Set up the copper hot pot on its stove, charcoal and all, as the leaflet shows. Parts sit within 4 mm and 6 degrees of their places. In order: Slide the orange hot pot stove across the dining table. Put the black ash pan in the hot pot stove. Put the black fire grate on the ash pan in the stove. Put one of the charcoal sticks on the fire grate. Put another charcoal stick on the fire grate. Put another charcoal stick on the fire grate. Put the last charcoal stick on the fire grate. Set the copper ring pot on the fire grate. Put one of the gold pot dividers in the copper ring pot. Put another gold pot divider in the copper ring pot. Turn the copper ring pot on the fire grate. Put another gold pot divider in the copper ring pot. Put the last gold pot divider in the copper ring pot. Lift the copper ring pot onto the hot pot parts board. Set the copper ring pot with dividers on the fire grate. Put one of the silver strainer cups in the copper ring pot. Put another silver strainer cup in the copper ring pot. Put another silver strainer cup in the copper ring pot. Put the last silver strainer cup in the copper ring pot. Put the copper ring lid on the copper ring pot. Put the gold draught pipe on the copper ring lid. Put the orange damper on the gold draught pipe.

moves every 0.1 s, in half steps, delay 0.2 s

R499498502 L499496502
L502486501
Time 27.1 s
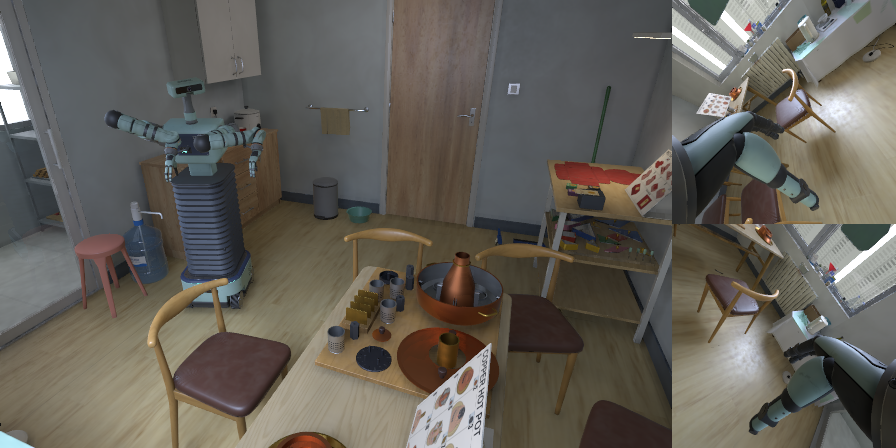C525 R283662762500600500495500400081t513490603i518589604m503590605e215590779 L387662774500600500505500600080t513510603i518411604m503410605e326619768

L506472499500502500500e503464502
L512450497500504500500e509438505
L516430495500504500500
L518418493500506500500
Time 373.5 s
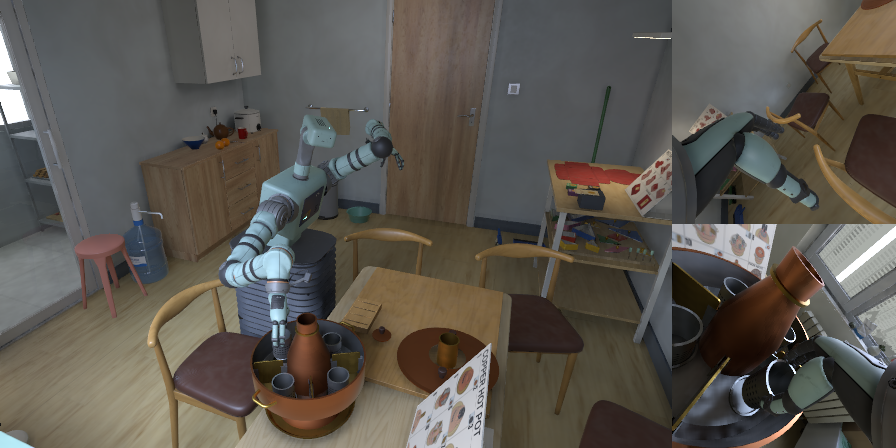C525 R460680466500600500496500400046t513510605i518567605m503568605e411671534 L562644735500600501412500547080t513510603i518411604m503410605e544605678

hold
hold
hold
R499496504
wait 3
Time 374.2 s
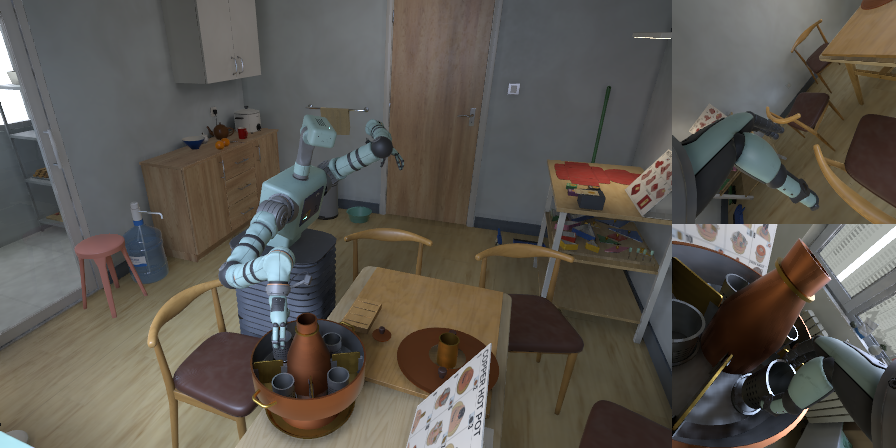C525 R460680466500600500496500400046t513510605i518567605m503568605e411671534 L562644735500600501412500547080t513510603i518411604m503410605e544605678

R500508503502500501500
R500522503
R500526503
R499520502499500502500t499514498
R498510503
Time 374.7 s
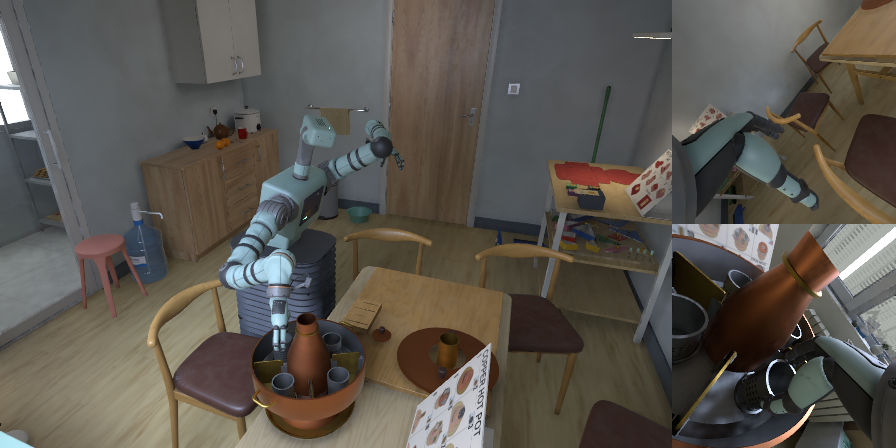C525 R460684466499600501496501400046t513510605i518567605m503568605e411673535 L562644735500600501412500547080t513510603i518411604m503410605e544605678

hold
hold
hold
Rt501511499i500494499m500496499
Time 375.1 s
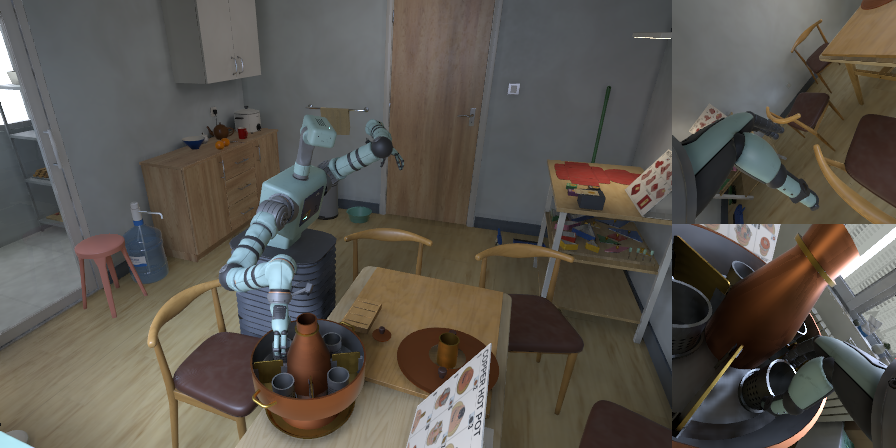C525 R460687466499600500496500400048t512509605i518568605m503569605e411674535 L562644735500600501412500547080t513510603i518411604m503410605e544605678

Rt500504500i500498500m500499500
Rt500499500i500501500m500501500
Rt500499500i500501500m500501500
Rt500498500i500502500m500502500
Rt500498500i500502500m500502500
Rt500495500i500506500m500505500
Rt500490500i500511500m500510500
Rt500490500i499511500m500511500
R500496503
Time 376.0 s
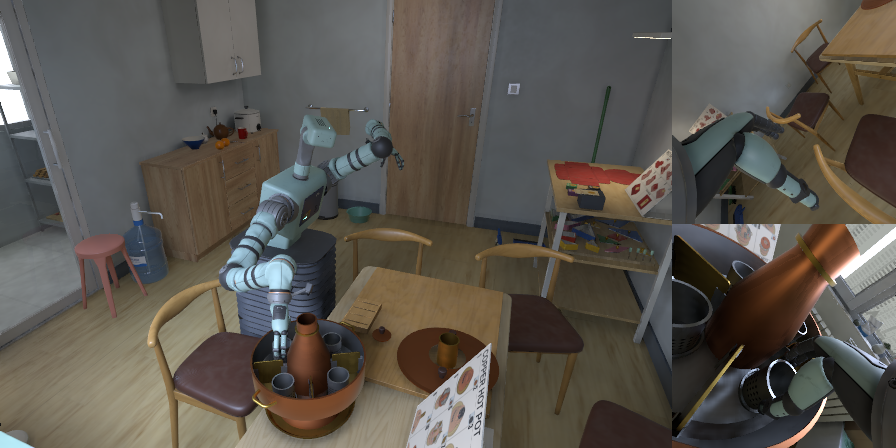C525 R460687466499600500496500400064t512501605i518578605m503578606e411674535 L562644735500600501412500547080t513510603i518411604m503410605e544605678

hold
Ri500501500
R499494502
R499480502
R498464503
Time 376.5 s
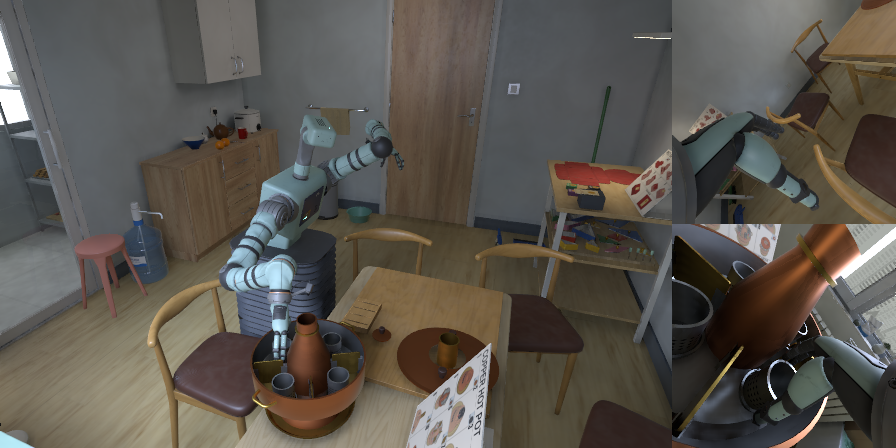C525 R460687466499600500496500400074t512496605i518583605m503583605e411674535 L562644735500600501412500547080t513510603i518411604m503410605e544605678

R498450503
R502442501500502497500
R504448498496510489500
R505460494495516481500
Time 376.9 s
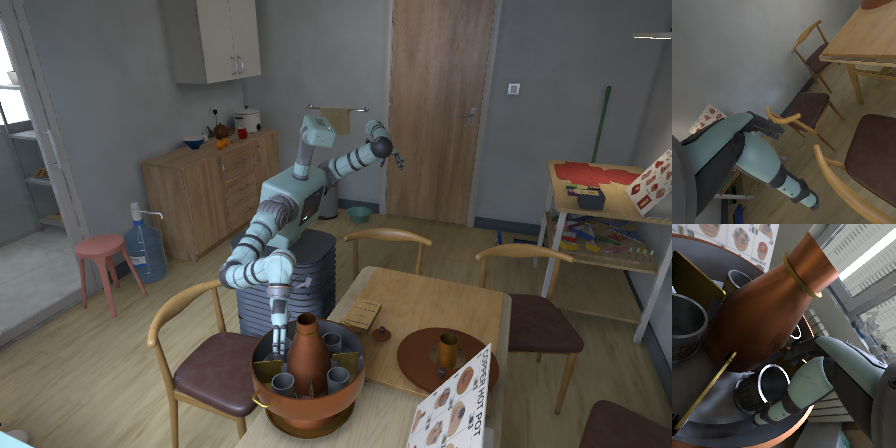C525 R460677466500600500495500400074t512496605i518583605m503583605e412669533 L562644735500600501412500547080t513510603i518411604m503410605e544605678

R507466491493520477500
R507470491491522475500
R509470492490522474500
R509470492490522474500
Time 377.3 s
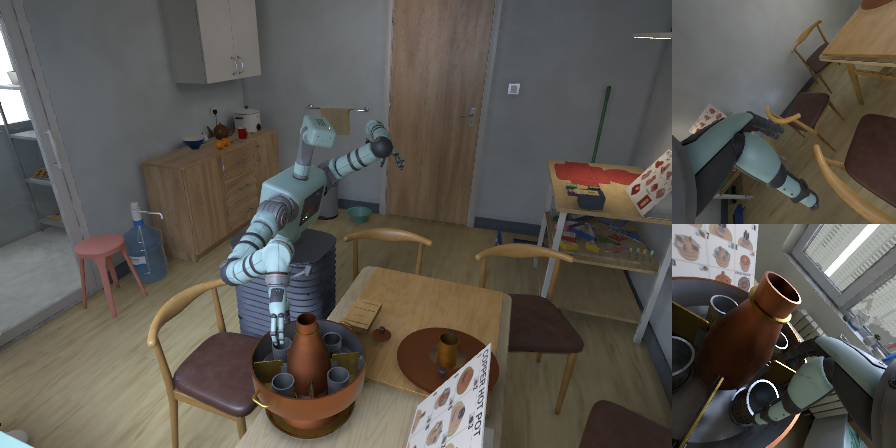C525 R462670463516599494481497402074t512496605i518583605m503583605e414668532 L562644735500600501412500547080t513510603i518411604m503410605e544605678

R509470492491520475500
R509472492491520475500
R509472492492522474500
R512472491492522474500
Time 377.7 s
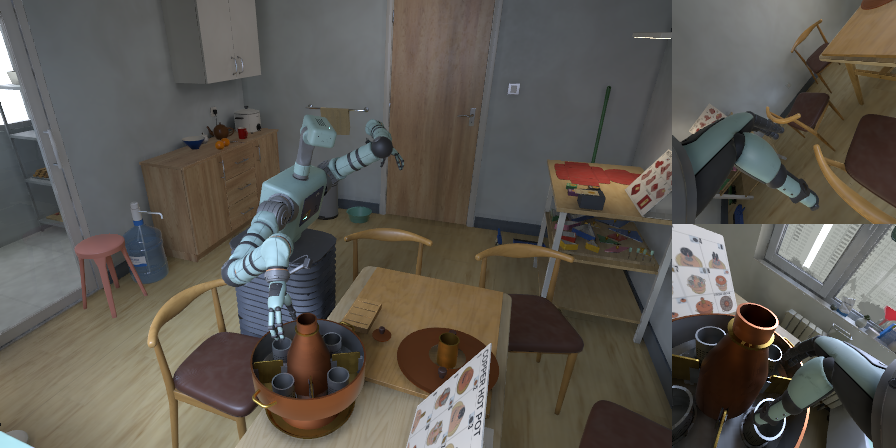C525 R465664461532593484464496407074t512496605i518583605m503583605e415668532 L562644735500600501412500547080t513510603i518411604m503410605e544605678

R516478489492518478500
R523488487492516481500
R532500482494514485500
R540510478494510488500
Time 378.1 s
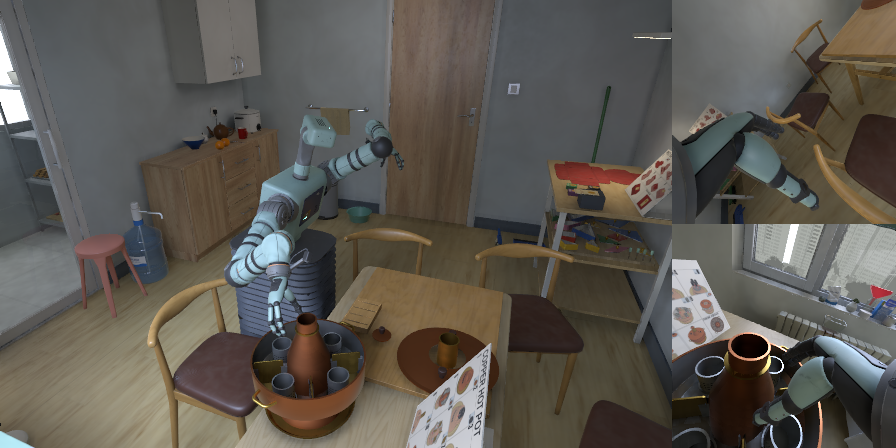C525 R469660458544586475452499412074t512496605i518583605m503583605e418669531 L562644735500600501412500547080t513510603i518411604m503410605e544605678

R536510480
R527506485500502497500
R512500494
hold
